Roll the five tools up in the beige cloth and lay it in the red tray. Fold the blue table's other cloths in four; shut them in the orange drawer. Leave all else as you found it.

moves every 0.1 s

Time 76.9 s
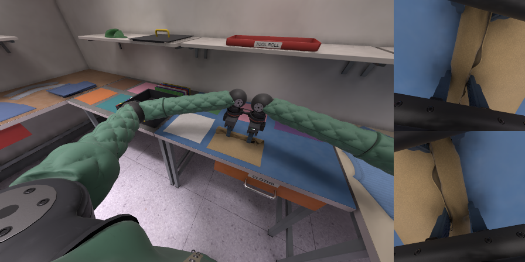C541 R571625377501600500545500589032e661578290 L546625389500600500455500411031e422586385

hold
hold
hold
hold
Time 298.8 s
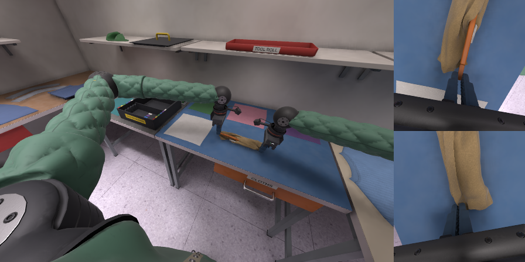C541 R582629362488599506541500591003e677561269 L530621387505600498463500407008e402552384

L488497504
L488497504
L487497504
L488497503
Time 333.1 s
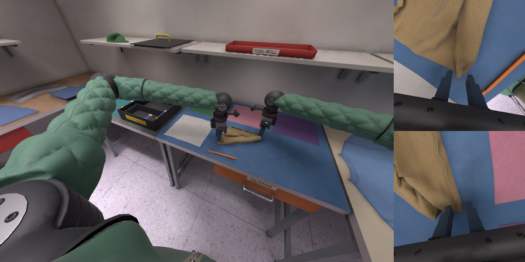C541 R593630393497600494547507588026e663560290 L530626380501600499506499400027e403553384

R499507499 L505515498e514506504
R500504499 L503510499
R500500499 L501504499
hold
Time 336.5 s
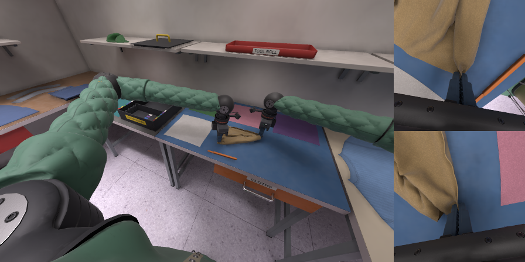C541 R592631391497600494547507588002e664561290 L531626378500600500507500400003e406553385

R500495498 L501487494
R500496499 L500489495
R501497499 L500493497
L500496498
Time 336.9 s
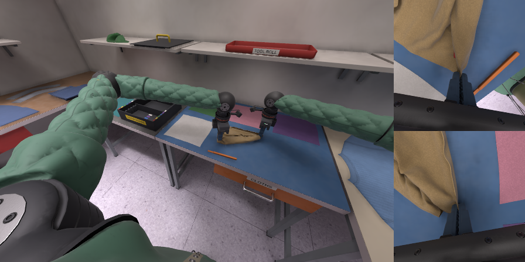C541 R592630391497600494547507588002e664560290 L531622377500600500507500400003e406552385

R500498499
hold
hold
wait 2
R501499499 L499499499
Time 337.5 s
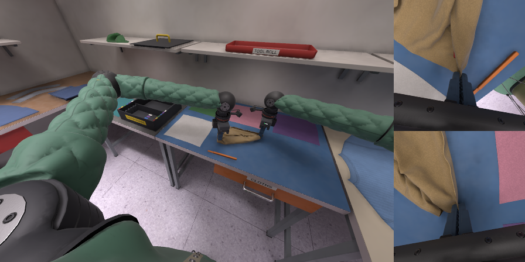C541 R592630391497600494547507588002e664560290 L531622377500600500507500400003e406552385

R502499499 L498500499
R504498500 L497500498
R504498500 L496501498
R504499500 L496501498
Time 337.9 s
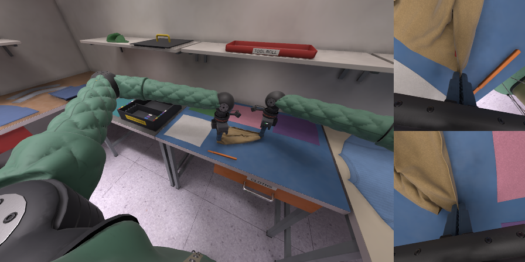C541 R594630391497600494547507588002e664560289 L529623376500600500507500400003e404552385

R504499500 L496501498
R505499500 L496501497
R505498500 L495501497
R504498499 L496501498
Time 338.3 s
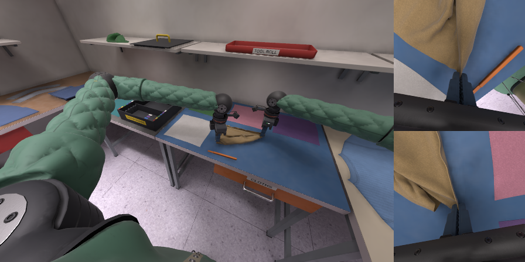C541 R595630392497600494547507588002e665560289 L527624376500600500507500400003e403553384

R504498499 L497500499
R503499500 L497500498
R503499500
hold
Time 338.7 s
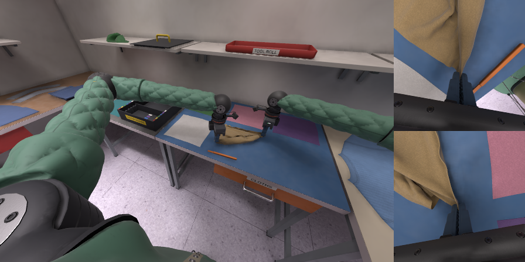C541 R597630392497600494547507588002e665561288 L526625376500600500507500400003e401553384

L500499499
hold
hold
R501499499 L499498499
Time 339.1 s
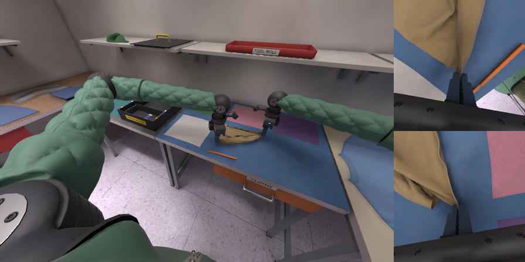C541 R597630392497600494547507588002e665561288 L526625376500600500507500400003e401553384

R502499499 L498498498
R503499499 L497498498
R504498500 L496499498
R504498500 L496499498
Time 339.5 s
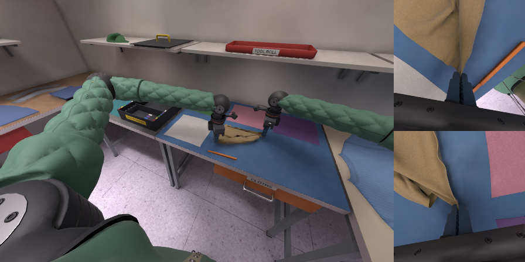C541 R597630392497600494547507588002e665561288 L525625375501600500507500400003e400553383

R504499500 L496499498
R505499500 L496498498
R505499500 L496498498
Le502499501
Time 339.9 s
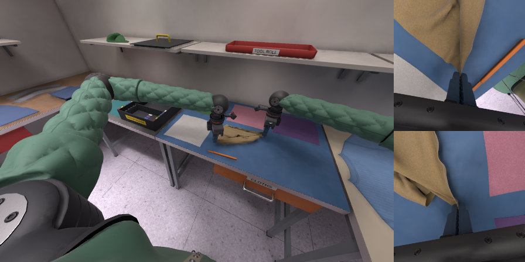C541 R598630392497600494547507588002e666561288 L524625375501600500507500400003e399553383

R503499499 L498499498
hold
hold
hold
R503498500 L498498499
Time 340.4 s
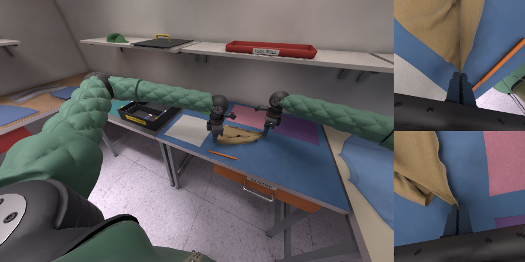C541 R599630392497600494547507588002e666561288 L524625375501600500507500400003e399553383

R504498500 L497498498
R505498500 L496498498
R506499500 L496498498
R505499500 L496498498
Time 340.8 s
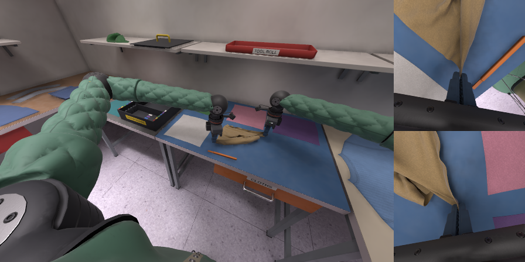C541 R600630392497600494547507588002e666561287 L523625375501600500507500400003e398553382

R505499500 L497498498
L498498499500500500495
R502498499 L499498499
hold
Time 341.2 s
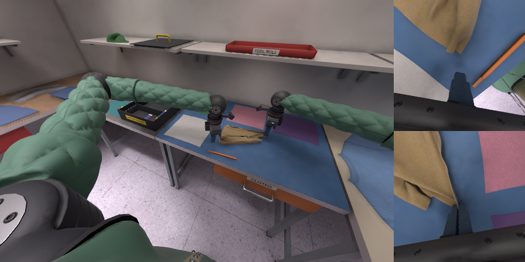C541 R601630393497600494547507588002e666561287 L522625375501600500507500400000e397553382

hold
L500499499
hold
L501497499500500499510
L504493500500501496508
L507489501501502492515
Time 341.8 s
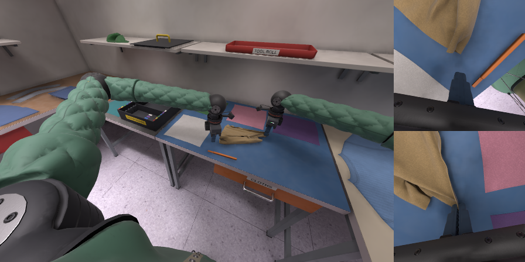C541 R601630393497600494547507588002e666561287 L522624375503600499506499400002e396553382

L509485501501504488500
L513483501501504486516
L518484503501504487500
L524488504500503489511
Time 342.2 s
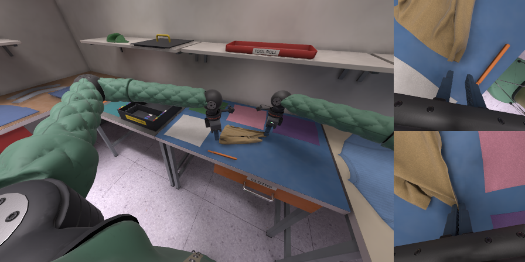C541 R601630393497600494547507588002e666561287 L528618376521598500501500400025e391554379

L531493505
L536497505500500498511
L539499506
L538499506501500500511e541499514
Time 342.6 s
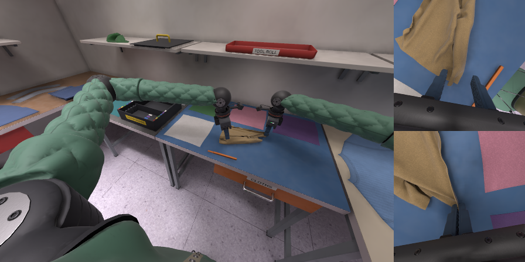C541 R601630393497600494547507588002e666561287 L542617379526597500500500400047e402556384

L537499505e540498512
Re497504504 L536498505500500500509e539501511
L534499505
L530500505500500500503
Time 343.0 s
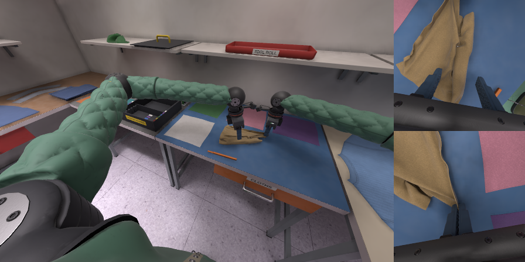C541 R601630393497600494547507588002e666561287 L557617381525597499499499400067e417555388

L522496504501500499500
L514498501
L506499500
hold
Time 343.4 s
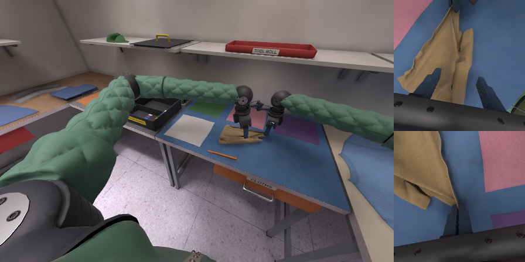C541 R601630392497600494547507588002e666561287 L564617383526597500499500400070e424555389

hold
L500499499500500500491
L501500498500499502500
L502503498500498505475
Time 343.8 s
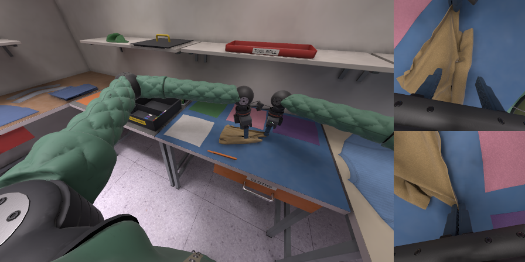C541 R601630393497600494547507588002e666561287 L564617382524597500500500400055e425555390

L504506497500498507500
L504507496500497508483
L504508495500496509500
L504508496500497509495
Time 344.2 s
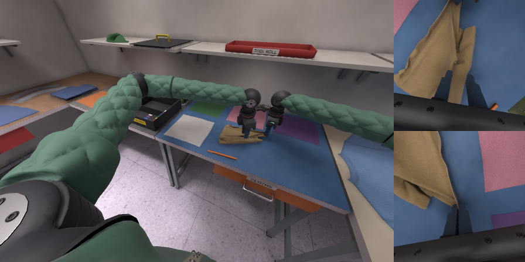C541 R601630393497600494547507588002e666561287 L566621381512599501505500400023e433554391

L503509496500498507500
L502510497500499504500
L501510498
L500508499
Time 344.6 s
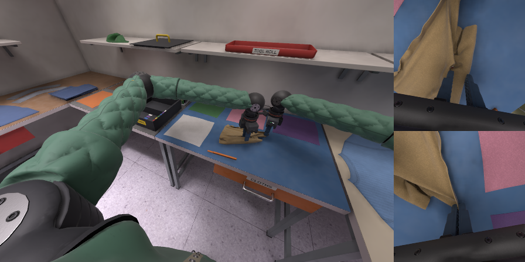C541 R601630393497600494547507588002e666561287 L567626380507600500506500400023e438555391

L499505500
L499504500500500500497
L500505500500500500509
L500504500
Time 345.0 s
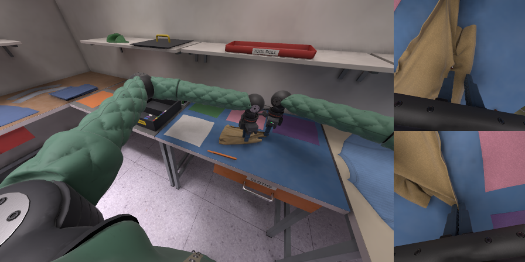C541 R601630393497600494547507588002e666561287 L567627381507600500506500400021e438556391

hold
hold
hold
hold
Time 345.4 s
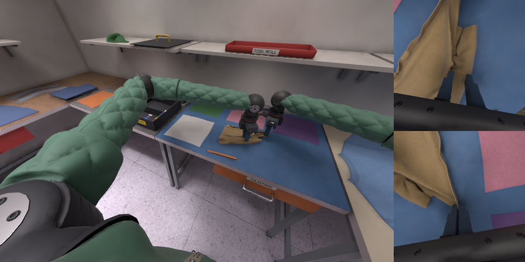C541 R601630393497600494547507588002e666561287 L567627381507600501506500400023e439556391

hold
hold
hold
hold
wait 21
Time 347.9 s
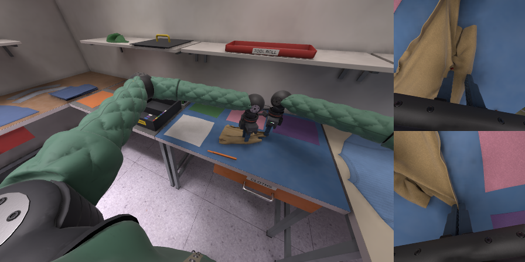C541 R601630393497600494547507588002e666561287 L567627381507600501506500400023e439556391

L499502499500500500494
L499501499
L499501499500500500490
hold
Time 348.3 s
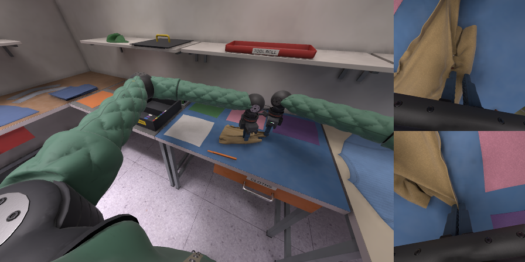C541 R601630393497600494547507588002e666561287 L567626381507600501506501400014e439555391

L499502499500500500497
Le502501500
L499503499500500499497
hold
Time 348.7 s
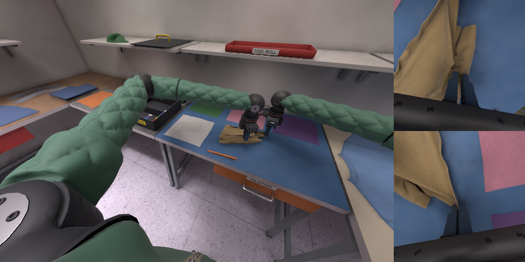C541 R601630393497600494547507588002e666561287 L567626381507600501506500400008e438555391

L499502500500500500500
L499502501500500500497
hold
L499503501500500500503
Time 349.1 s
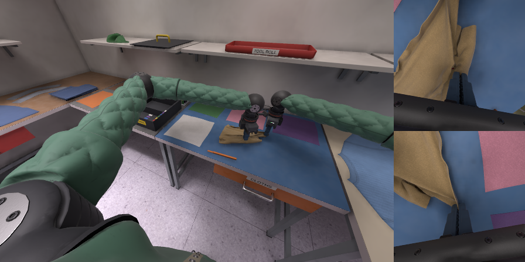C541 R601630393497600494547507588002e666561287 L567626381507600500506500400003e438555392

hold
hold
hold
L499499499
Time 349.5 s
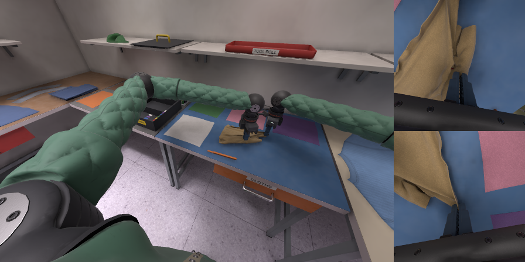C541 R601630393497600494547507588002e666561287 L567626381507600500506500400004e439555391

hold
hold
hold
hold
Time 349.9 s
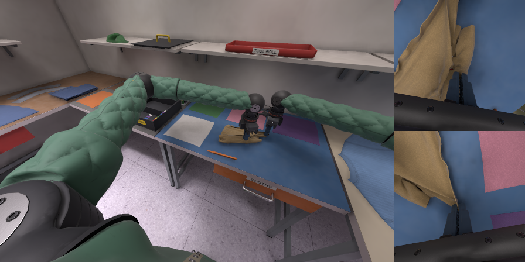C541 R601630393497600494547507588002e666561287 L567626380507600500506500400004e438555391

hold
hold
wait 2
L500499500500500500495
hold
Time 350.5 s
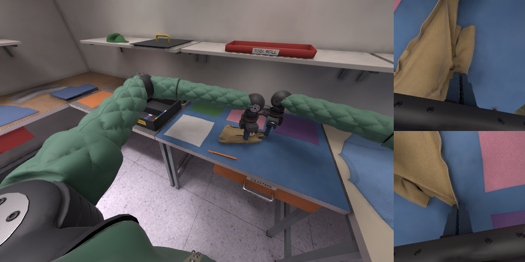C541 R601630393497600494547507588002e666561287 L567626380507600500506500400002e438555391

hold
hold
hold
L498499498500503500500
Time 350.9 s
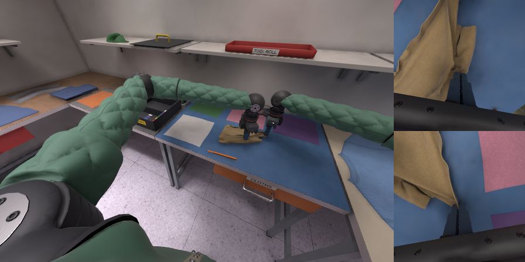C541 R601630393497600494547507588002e666561287 L567626380507600500506500400002e439555391

L497499497500506501500
L495499495500510501500
L495498494501513501500
L494498494501514502500
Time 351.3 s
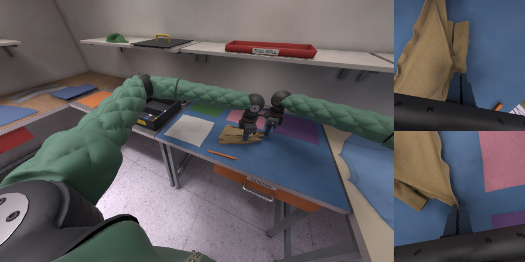C541 R601630393497600494547507588002e666561287 L565626379506600500490501400002e438555391

L494498493500514502500
L495498493500513502500
L495498494500513502500
L494497494500514502500e504497501
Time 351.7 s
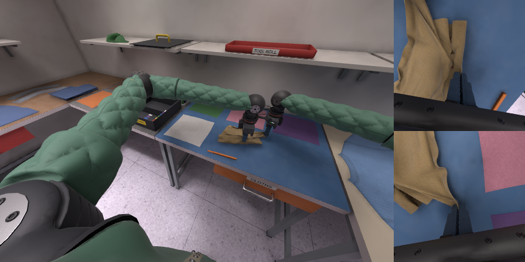C541 R601630392497600494547507588002e666561287 L564625376503600499471500404002e438554391

L494497494500514502500
L494497494501513502500
L495498494501511502500
L496498495500508501500
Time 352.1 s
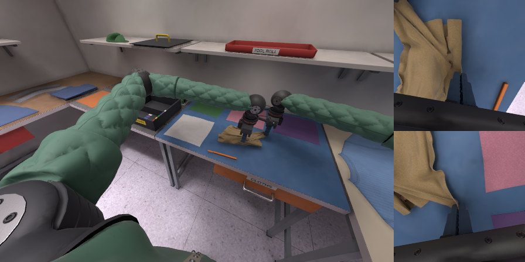C541 R601629392497600494547507588002e666561287 L562625374501600500455501411002e438552391

L497498497500506501500
L497498498
hold
hold
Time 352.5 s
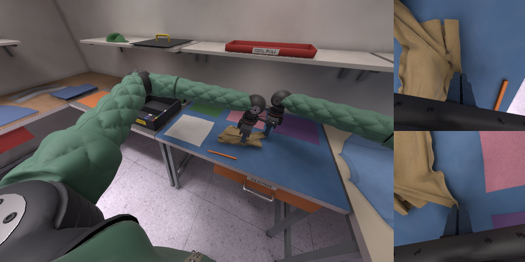C541 R601629392497600494547507588002e666561287 L562624374500600500451501413002e438552391

hold
hold
hold
hold
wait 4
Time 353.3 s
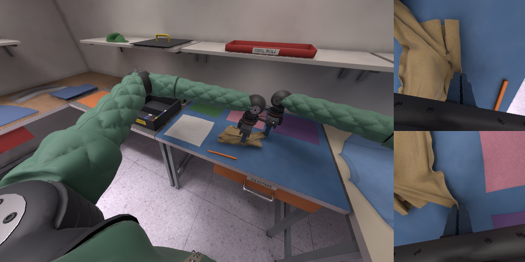C541 R601629392497600494547507588002e666561287 L562624374500600500451501413002e438552391

hold
hold
R502499500 L497498498
R503499501 L495498498
R503498501 L495499497
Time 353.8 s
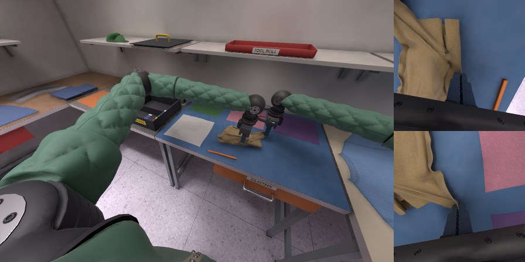C541 R601629393497600494547507588002e666561287 L561624374501600501451501413002e437552391

R503498501 L495499497
R504498501 L494499497
R504499502 L494498497
R504499502 L494499497499500501500
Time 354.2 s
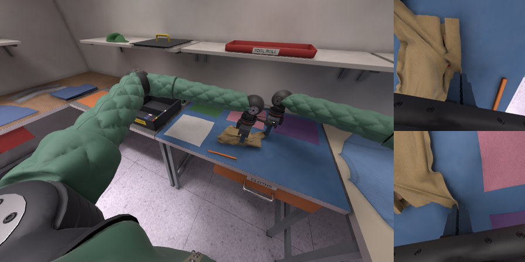C541 R601629393496600493546508588002e666561287 L560624373501600501451501413002e436552391

R504499501 L495499496
L495499496
R504498501
hold
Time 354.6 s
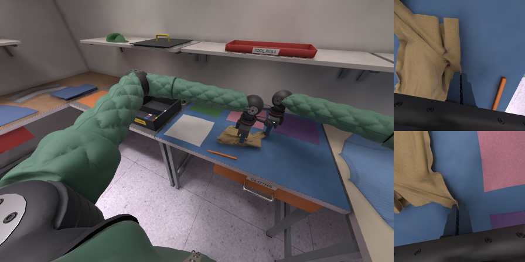C541 R602629393496600493546508588002e666561287 L559624373502600501451502413002e435552391

hold
hold
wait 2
L495499497
R505499502
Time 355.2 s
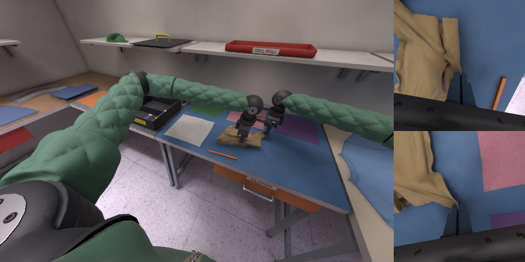C541 R602629393496600493546508588002e666561287 L559624373502600501451502413002e435552391

R506499502 L494499496
R507498502 L493499496
R507498502 L492499496
R507498503 L492499496
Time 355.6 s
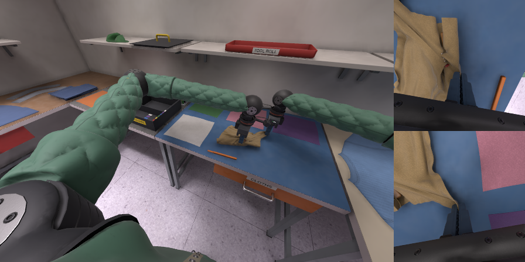C541 R602629393495600493546509588002e666561287 L558624373502600501451502413002e434552391

R507499503 L493499496
L493499496
hold
hold
